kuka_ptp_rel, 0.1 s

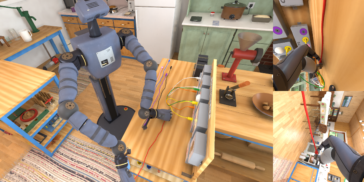R joints 78 33 -116 57 17 -47 46, 743 -420 889, 24 -78 -57, 96 27 3, 2, tips 15 34 124, 16 58 126, 7 45 64, -10 42 56, -22 42 51. L joints 75 -7 -120 51 45 -101 67, 595 118 871, -20 80 -57, -96 -26 -3, 1, tips 14 -34 124, 16 -57 126, 6 -44 64, -10 -41 57, -22 -41 52. Torso joints 744. Base. Camera 904 -406 1691, -55 45 -70, 69 72 -7

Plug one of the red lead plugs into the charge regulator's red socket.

R: PTP_REL {A1 0.88, A2 0.62, A3 0.00, A4 1.47, A5 0.43, A6 -0.74, A7 -0.55}
R: GRIP(0.0)
L: PTP_REL {A1 0.43, A2 0.76, A3 1.39, A4 1.35, A5 -0.91, A6 -1.08, A7 -0.40}
L: GRIP(0.2)
L: SET_ring({ring_x -0.5, ring_y -0.9, ring_z -0.3})
